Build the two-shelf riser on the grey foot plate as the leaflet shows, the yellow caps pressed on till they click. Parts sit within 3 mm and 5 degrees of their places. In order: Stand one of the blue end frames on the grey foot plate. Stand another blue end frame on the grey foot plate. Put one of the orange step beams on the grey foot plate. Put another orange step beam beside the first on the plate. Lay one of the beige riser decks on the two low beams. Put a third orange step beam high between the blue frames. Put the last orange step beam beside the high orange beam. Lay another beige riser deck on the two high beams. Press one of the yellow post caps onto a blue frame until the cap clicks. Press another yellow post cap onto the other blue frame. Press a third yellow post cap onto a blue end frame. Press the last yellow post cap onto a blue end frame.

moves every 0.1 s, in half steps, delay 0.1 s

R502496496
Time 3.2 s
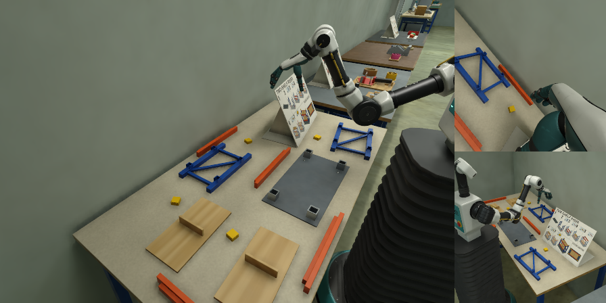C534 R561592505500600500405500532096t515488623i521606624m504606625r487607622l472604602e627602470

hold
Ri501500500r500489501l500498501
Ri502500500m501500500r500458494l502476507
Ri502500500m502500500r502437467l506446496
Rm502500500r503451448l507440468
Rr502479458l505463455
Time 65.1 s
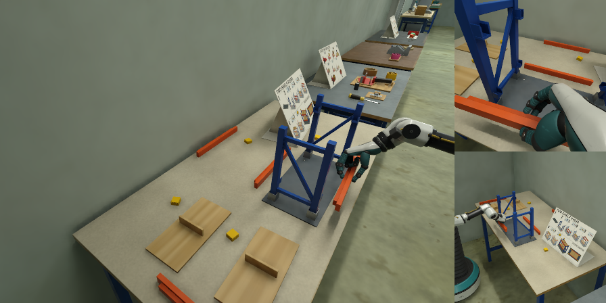C534 R605639427472586457419502559021t515530624i524565625m506565625r490543556l478542551e694599375

R495488553499504506500
R488498525501502503500
hold
hold
hold
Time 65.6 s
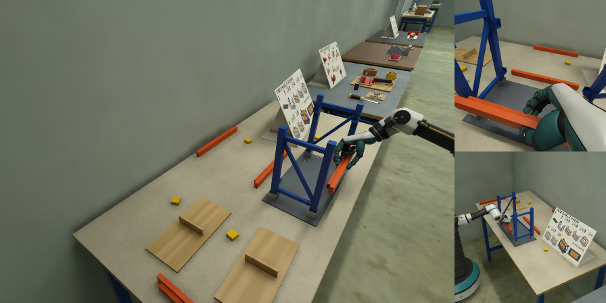C534 R604638434468585458420500560021t515530624i524565625m506565625r490543556l478542551e687602376

hold
hold
hold
R500494496
hold
hold
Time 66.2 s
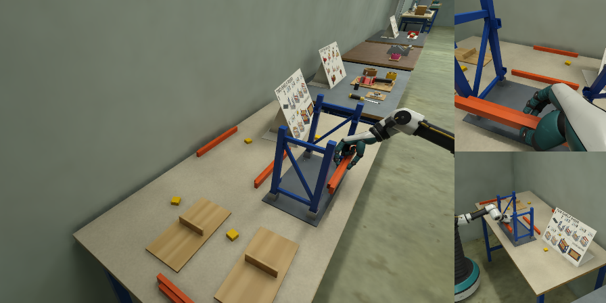C534 R604638434468585458420500560021t515530624i524565625m506565625r490543556l478542551e688602376

Rt504522492i498488496
hold
hold
R496496503499504502500
R491496509499506502500
R488496512500508500500
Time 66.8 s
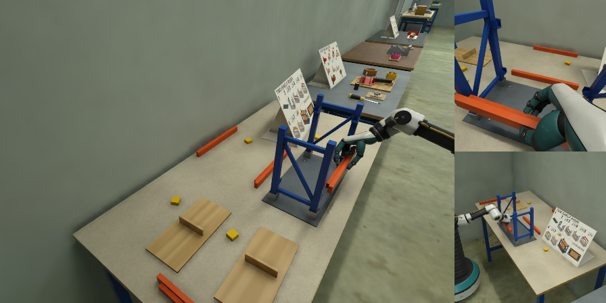C534 R604638435467585458421500562021t515530624i523565625m506565625r490543556l478542551e687603376

R486496511500510500500
R486498507500508500500
R488498503
R490498498t502522493m500490497
R492498494
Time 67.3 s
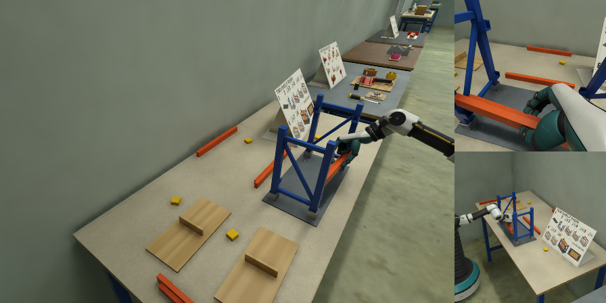C534 R600638438465584460425500566021t515530624i523565625m506565625r490543556l478542551e682605376

R490496498500494500500
R488496503500490500500
R489500506500490500500
R491502505500492500500
R495506502
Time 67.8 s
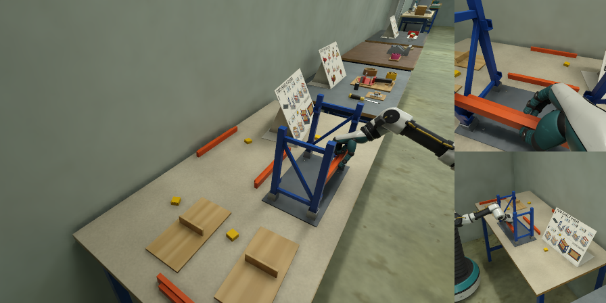C534 R598639438467584458422500562021t515529624i523565625m506565625r490543556l478542551e676606376

R500508500
R502512496
R502510496
R502504496
hold
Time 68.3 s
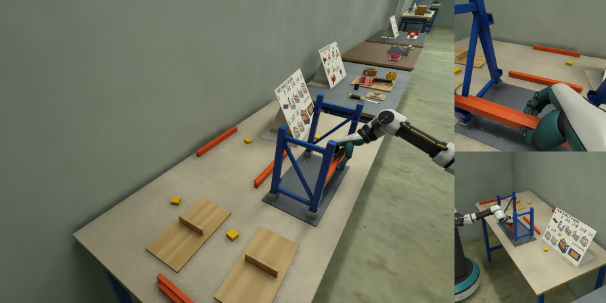C534 R597642439468584457420500560021t515529624i523565625m506565625r490543556l478542551e673607376

hold
hold
hold
hold
hold
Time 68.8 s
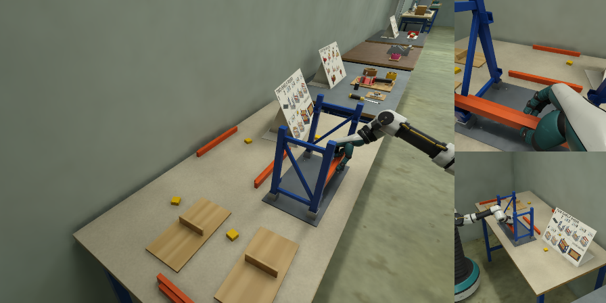C534 R597643439468584457420500561021t515529624i523565625m506565625r490543556l478542551e673608376

R502494496
hold
hold
hold
R499496497503498499500
R499498497504498495500
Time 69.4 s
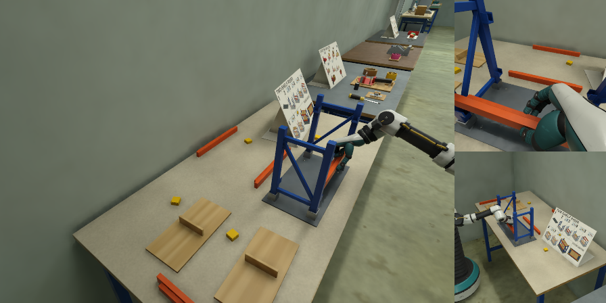C534 R598643439468585458420500560021t515529624i523565625m506565625r490543556l478542551e673608376

R499500497504498495500
R500502496i499489497m500490495
R502506496
R502508496
R500508496
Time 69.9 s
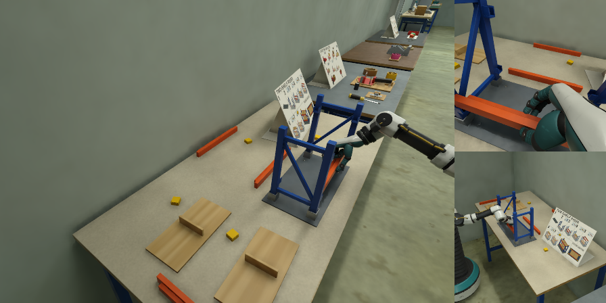C534 R598645439470586459420500559021t515529624i523565625m506565625r490543556l478542551e672608376

R500506496
R499506497
R501506498
R502506496
R502502496
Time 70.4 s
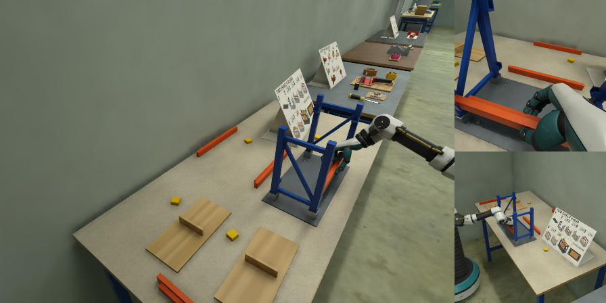C534 R598648439470586459420500559021t515529624i523565625m506565625r490543556l478542551e672609375

R500500496
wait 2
Rt501511497i500494499m500495498
Rt500499500i500499500m500499500
Rt500498500i500502500m500502500
Rt500496500i499504500m500504500
Rt500497500i500505500m500504500
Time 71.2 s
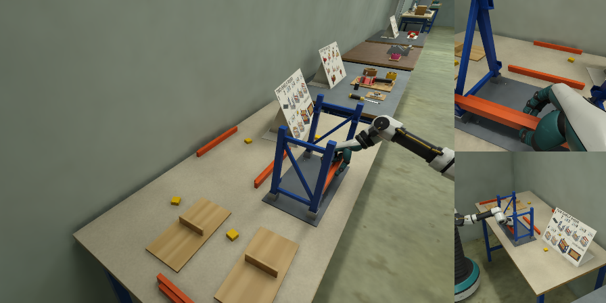C534 R597649439470586459420500559026t515526624i523567626m506567625r490543556l478542551e671610375

Ri500503500m500502500
Rt500498500m500501500r500498504l500499504
Rr500499503l500499503
R501482498t500495500i500504500m500505500r500498506l501498505
R501454498r500499504l500499502
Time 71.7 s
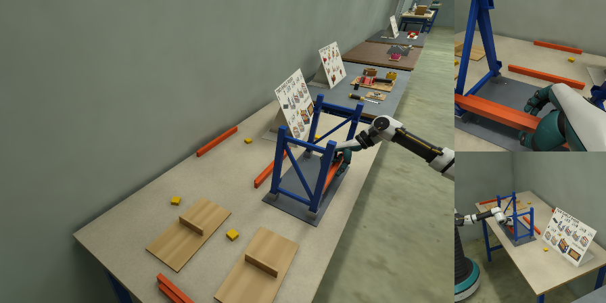C534 R598649439470586459420500559032t515523624i523570626m507570625r490542559l478541554e671610375

R495426496499504497500t500496500i500504500m500504500r500500504l500500502
R485408491496508494500r500500502l500500502
R476400486496516489500r500500502
R468396483498524486500r500500502
R464392479501534485500r500500502l500500502
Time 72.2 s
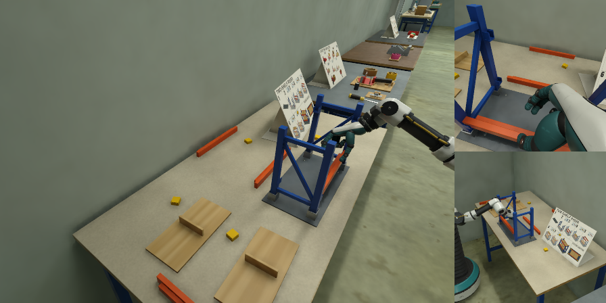C534 R594629438471587460425506566041t515519624i523575626m507575625r490541564l478540557e672606378

R464388479505540485500r500499501
R467384480510546489500r500499501l501500501
R470384479511552494500
R477390474512552499500l501499501
R483400470511548501500
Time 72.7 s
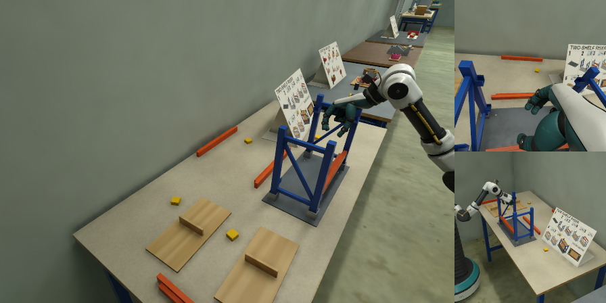C534 R585597433465592481462505593041t515519624i523575626m507575625r490540566l479539559e654607377

R488418468508538502500
R492442470504528500500
R495466478503516499500
R497484488
R500494496501502498500
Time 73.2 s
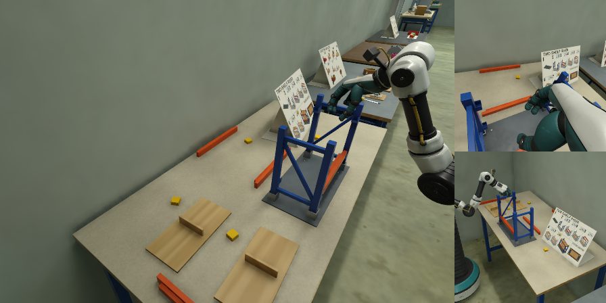C534 R583584428461592493484500599041t515519624i523575626m507575625r490540566l479539560e638606374

hold
hold
R498496495500498500500
hold
B501502503
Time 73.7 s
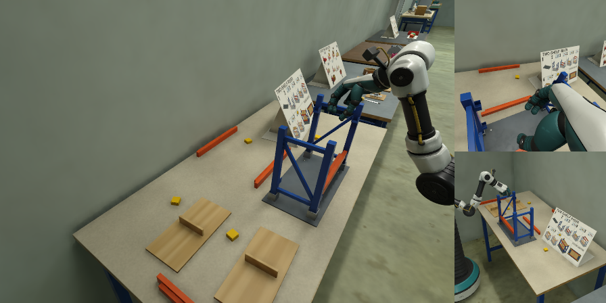C534 R583584428462592493484501599041t515519624i523575626m507575625r490540566l479539560e637606374

B502509513
B504518528
B506528542
B508536554
B509542562
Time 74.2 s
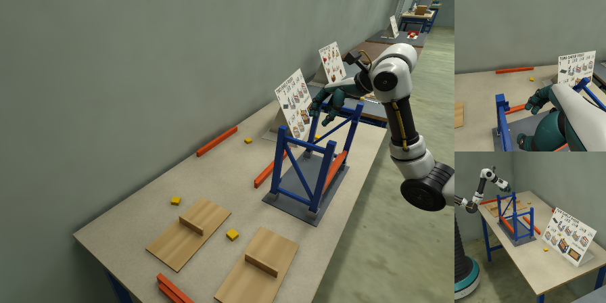C534 R562584416462592489475501597041t515519624i523575626m507575625r490540566l479539560e623606368

R499498497 B510547570
B510548573
B510548573
B509547571
B508542564
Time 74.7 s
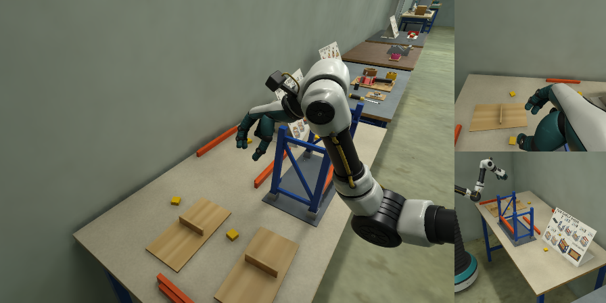C534 R503584367467592479448501585041t515519624i523575626m507575625r490540566l479539560e574606338

B508536554
R505496503 B507529543
B504520530
B502510516
hold
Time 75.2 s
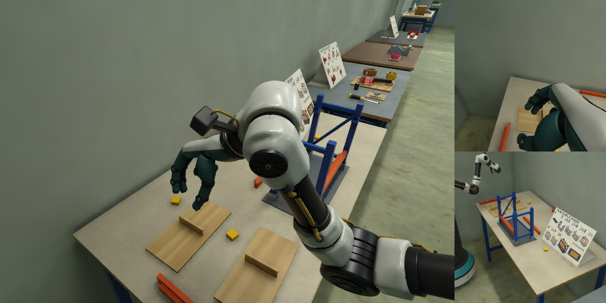C534 R480584337471592475436500577041t515519624i523575626m507575625r490540566l479539560e556606319

hold
hold
hold
hold
hold
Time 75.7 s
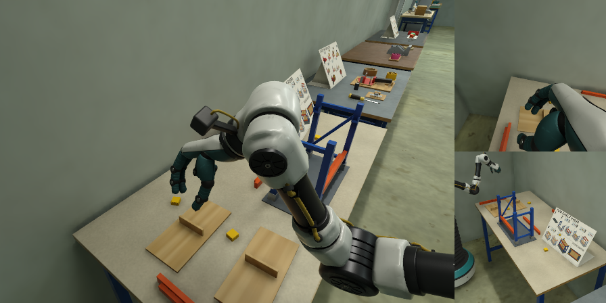C534 R481584338470592475436501577041t515519624i523575626m507575625r490540566l479539560e555606318

hold
hold
hold
hold
R503518493498514499500
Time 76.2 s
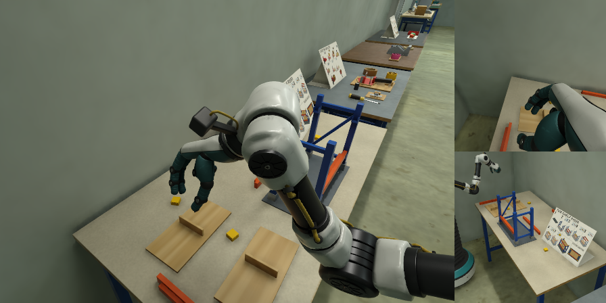C534 R481584338470592475436501577041t515519624i523575626m507575625r490540566l479539560e555606318

R502542490497528496500
R501566485494540495500
R502578481492548494500
R505586480493554492500
R506588478493556490500
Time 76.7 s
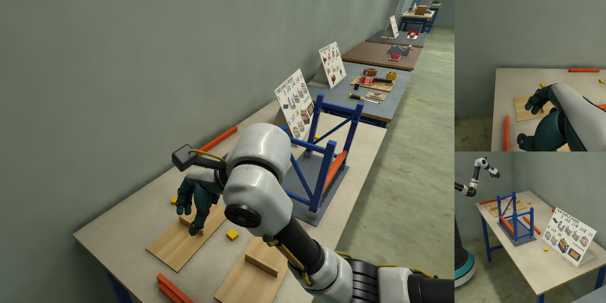C534 R481602335466592481468508594041t515519624i523575626m507575625r490540566l479539560e555616304

R506592474498558490500
R505594471500558491500
R505596471502558492500
R505594471504556491500
R505592469506556492500
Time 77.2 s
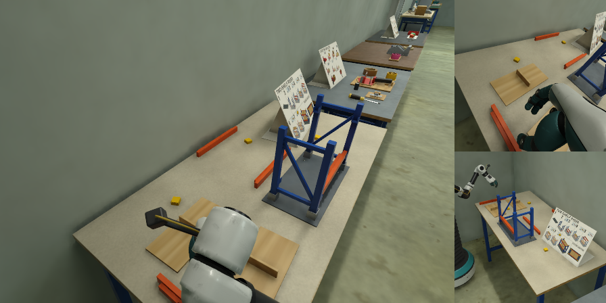C534 R482625330467594496515510598041t515519624i523575626m507575625r490540566l479539560e556623287

R506588468507556494500
R508584468507552494500
R507578470509544495500
R507570477506532496500
R506558487505520498500
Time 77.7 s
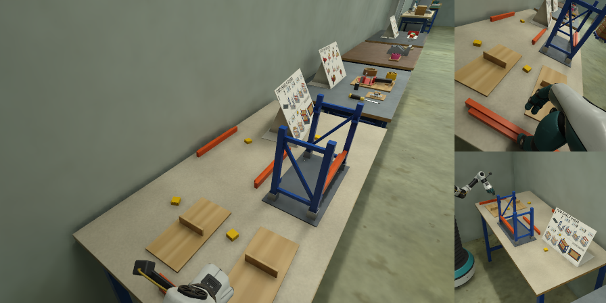C534 R484649323476596517559501581041t515519624i523575626m507575625r490540566l479539560e555624274

R505532494
hold
hold
R501496498
hold
R501510498t501503500i500498500m500499500l500500499
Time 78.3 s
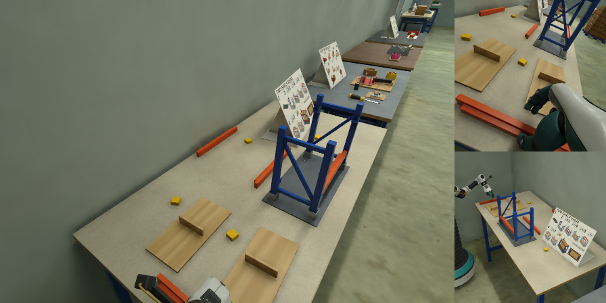C534 R484654322477596518562500579041t515519624i523575626m507575625r490540566l479539560e556624274

R501534498t501508499i500496499m500497499r500501498l500501498
R501554498t500501500i500499500m500499500r500501500l500501500
R501556498t500498500l500500501
R502544496t500501500i500499500m500500501r500500501
R502524496t501510498i500495499m500496499r500500498l500500499
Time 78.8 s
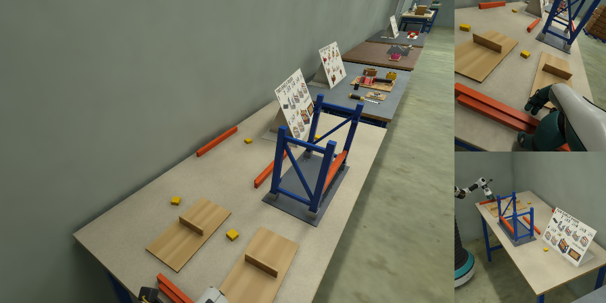C534 R484666322477596518562500579037t515521624i523573625m507574625r490541566l479539560e557625274

R502508496t500503500i500498500m500498500r500499500l500500499
Rt500509498i500495499m500494498r500500498l500500498
Rt499495501i500501500m500500501r500500501l500500501
Rt499498501i500497501m500497501
Rt500495501m500497501
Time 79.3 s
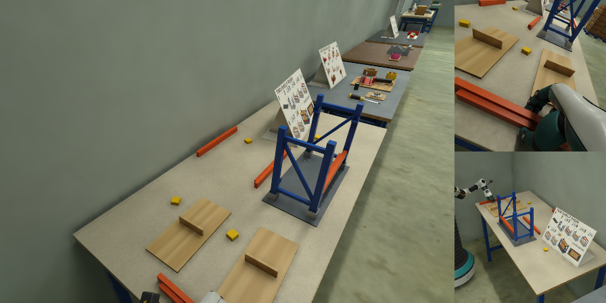C534 R484668322477596518562500579029t515525624i524569625m507569625r490540566l478539559e557625274

Ri500496500m500495500
Rt500501500i500498500m500499500
Rt501510498i500495498m500497498r500500499l501500499
Rt501518496i499492498m499493497r500500497l501500497
Rt502522493i499489496m499491496
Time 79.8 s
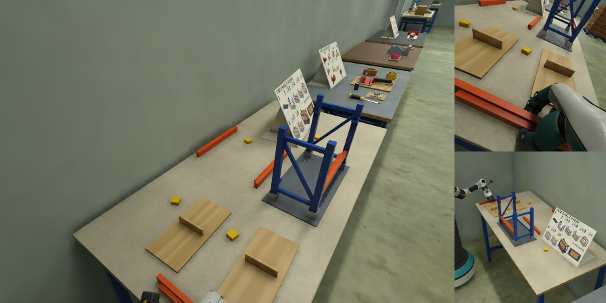C534 R484668322477596518562500579023t515528624i524565625m507566625r490540566l479539559e557625274

Rt502520494r500500497l501500497
Rt502520494i498489497m500490497r500500497
R503494499i498489497r500500497l500500498
R503488499r500500497l500500498
R503476499r500500497l500500498
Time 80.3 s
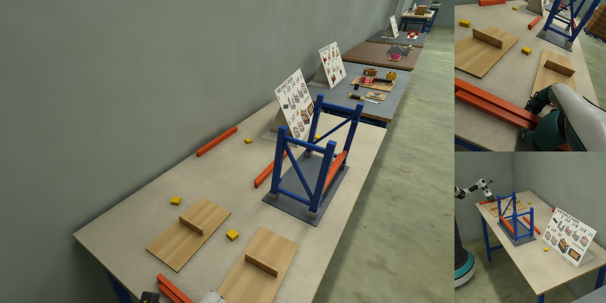C534 R484667322477596518562500579021t515529624i523564625m506565625r490540560l479539555e557625274

R501460498
R502446496r500501498l500501498
R502442496
R503448499
R503462499r499501499l500501499
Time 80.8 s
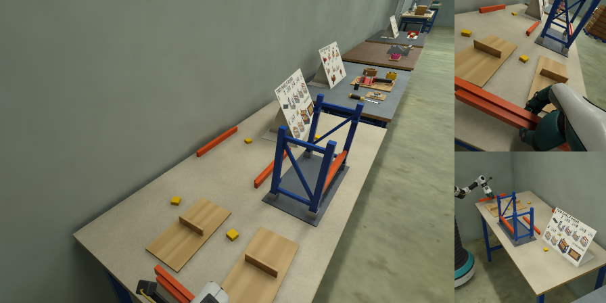C534 R484656322477596518562500579021t515529624i523564625m506565625r491541557l479540552e556624274

hold
hold
Rr500501499l500501499
R501494498
R501490498500498500500
R499468506500492500500
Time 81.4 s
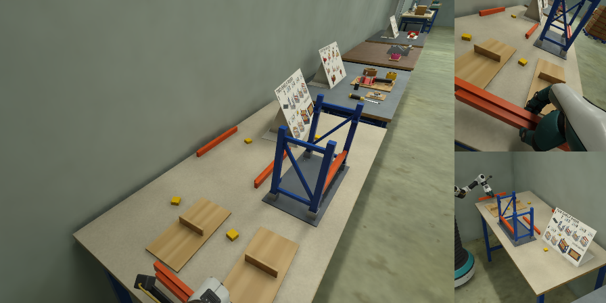C534 R484654322477596518561500579021t515529624i523564625m506565625r490542556l478542551e556624274

R499440517502482501500
R496410527502474501500
R498392532502466501500
R499382535504464502500
R504378535506462501500
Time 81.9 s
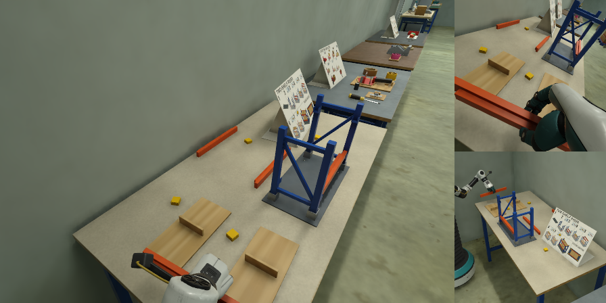C534 R483635329473595514543499590021t515529624i523564625m506565625r490542556l478542551e554623279

R504378533506462501500
R505376531508460502500
R506378529510460502500
R506376529510458502500
R507378528512460503500
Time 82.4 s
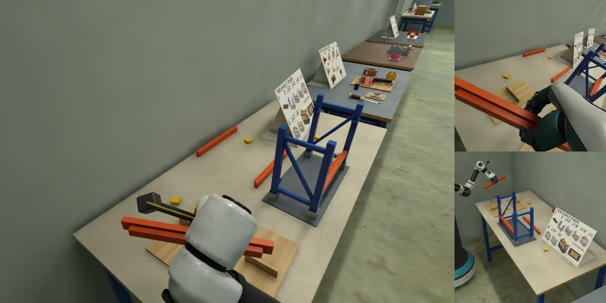C534 R483604337467594509509493599021t515529624i523564625m506565625r490542556l478542551e549616291

R508384526512462503500
R507406519512468503500
R506426511510476502500
R505460504506488501500
R503482499502496501500
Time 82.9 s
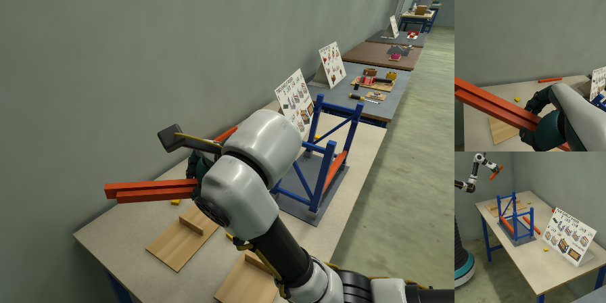C534 R484580343463593508481484597021t515529624i523564625m506565625r490542556l478542551e545607300

hold
R502494496500500500500
hold
R504496497
R504496497
